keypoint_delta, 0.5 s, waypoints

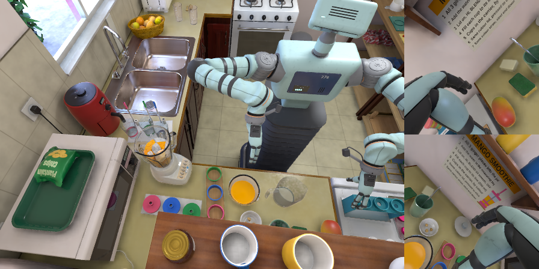R 152 701 359, 0 100 0, -12 0 -99, 81, tips 13 -10 103, 18 89 104, 3 90 105. L 510 806 225, -1 100 0, 13 0 99, 81, tips 13 10 103, 18 -89 104, 3 -90 105. Base. Camera 2026, -4 85 52, 100 5 0

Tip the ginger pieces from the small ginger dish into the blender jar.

R487502502502500500502500500 L489498502502500500502500500 B500503500
